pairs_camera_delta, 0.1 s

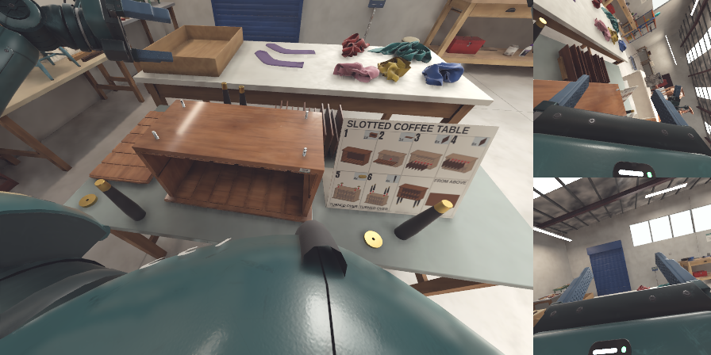R 363 -285 197, 11 -98 19, 99 10 -8, 110. L -223 -306 397, 88 -21 43, 43 -5 -90, 110. Base. Head 13 51. Camera 565, 0 -62 -78

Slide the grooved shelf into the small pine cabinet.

R: position x=+0 y=+0 z=+0 | L: position x=+0 y=+0 z=+0 | base forward=-8 left=+22 turn_left=-1.0
